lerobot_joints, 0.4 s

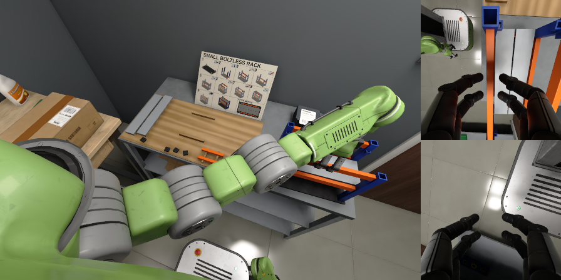R joints -20 -9 -11 52 151 44 95, 158 -221 516, -1 -20 -98, -31 93 -19, 40, tips 18 -28 147, 18 28 147, -18 28 147, -18 -28 147. L joints -45 56 24 23 134 130 -1, 517 -237 1071, -2 0 -100, 100 2 -2, 27, tips 19 21 146, 18 -21 147, -18 -21 146, -18 21 147. Torso joints 790. Base. Head 20 55. Camera 101 22 1627, 54 20 -82, 34 -94 0
{"right_j1.pos": -20.3, "right_j2.pos": -8.5, "right_j3.pos": -11.2, "right_j4.pos": 51.9, "right_j5.pos": 150.5, "right_j6.pos": 44.4, "right_j7.pos": 95.3, "right_grip.pos": 31, "right_thumb_x.pos": 18.4, "right_thumb_y.pos": -27.9, "right_thumb_z.pos": 146.7, "right_index_x.pos": 18.4, "right_index_y.pos": 27.8, "right_index_z.pos": 146.9, "right_middle_x.pos": -18.4, "right_middle_y.pos": 27.8, "right_middle_z.pos": 146.9, "right_ring_x.pos": -18.4, "right_ring_y.pos": -27.8, "right_ring_z.pos": 146.9, "left_j1.pos": -44.5, "left_j2.pos": 56.5, "left_j3.pos": 23.7, "left_j4.pos": 22.9, "left_j5.pos": 133.6, "left_j6.pos": 130.5, "left_j7.pos": -1.4, "left_grip.pos": 21, "left_thumb_x.pos": 18.5, "left_thumb_y.pos": 21.5, "left_thumb_z.pos": 146.5, "left_index_x.pos": 18.4, "left_index_y.pos": -21.3, "left_index_z.pos": 146.7, "left_middle_x.pos": -18.4, "left_middle_y.pos": -21.0, "left_middle_z.pos": 146.3, "left_ring_x.pos": -18.4, "left_ring_y.pos": 20.9, "left_ring_z.pos": 146.7, "t1.pos": 790.5, "forward.pos": 0.0, "left.pos": 0.0, "turn_left.pos": 0.0, "pan.pos": 19.9, "tilt.pos": 54.9}

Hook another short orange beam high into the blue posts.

{"right_j1.pos": -20.5, "right_j2.pos": -9.2, "right_j3.pos": -11.0, "right_j4.pos": 53.1, "right_j5.pos": 150.5, "right_j6.pos": 45.4, "right_j7.pos": 94.9, "right_grip.pos": 32, "right_thumb_x.pos": 18.4, "right_thumb_y.pos": -28.2, "right_thumb_z.pos": 147.2, "right_index_x.pos": 18.4, "right_index_y.pos": 28.1, "right_index_z.pos": 147.0, "right_middle_x.pos": -18.4, "right_middle_y.pos": 28.1, "right_middle_z.pos": 147.0, "right_ring_x.pos": -18.4, "right_ring_y.pos": -28.1, "right_ring_z.pos": 147.0, "left_j1.pos": -39.8, "left_j2.pos": 49.8, "left_j3.pos": 41.4, "left_j4.pos": 15.7, "left_j5.pos": 128.3, "left_j6.pos": 138.7, "left_j7.pos": -15.2, "left_grip.pos": 8, "left_thumb_x.pos": 18.5, "left_thumb_y.pos": 15.9, "left_thumb_z.pos": 145.2, "left_index_x.pos": 18.4, "left_index_y.pos": -12.7, "left_index_z.pos": 144.7, "left_middle_x.pos": -18.4, "left_middle_y.pos": -13.4, "left_middle_z.pos": 144.3, "left_ring_x.pos": -18.4, "left_ring_y.pos": 12.9, "left_ring_z.pos": 144.6, "t1.pos": 788.3, "forward.pos": 0.1, "left.pos": 0.0, "turn_left.pos": 0.0, "pan.pos": 19.9, "tilt.pos": 54.9}
